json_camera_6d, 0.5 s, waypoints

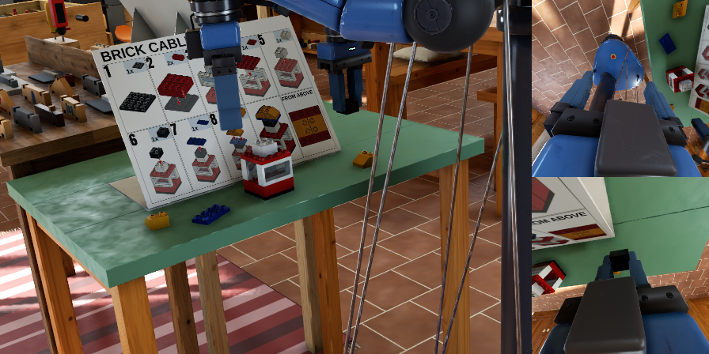R 158 -144 1425, 10 94 34, 82 -27 50, 31. L -49 -91 1003, 10 94 34, -6 -33 94, 94. Base. Camera 460, -10 -94 -34
{"right": {"position": [0.158, -0.144, 1.425], "rotation": [-0.560, -0.228, 0.797, 0.822, -0.271, 0.500], "gripper": 0.031}, "left": {"position": [-0.049, -0.091, 1.003], "rotation": [-0.993, 0.116, -0.019, -0.057, -0.332, 0.941], "gripper": 0.094}, "base": [0.000, 0.000, 0.000]}

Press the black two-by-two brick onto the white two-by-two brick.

{"right": {"position": [0.023, -0.109, 1.293], "rotation": [-0.581, -0.216, 0.785, 0.808, -0.271, 0.523], "gripper": 0.000}, "left": {"position": [-0.049, -0.091, 1.003], "rotation": [-0.993, 0.116, -0.018, -0.056, -0.334, 0.941], "gripper": 0.094}, "base": [0.000, 0.000, 0.000]}
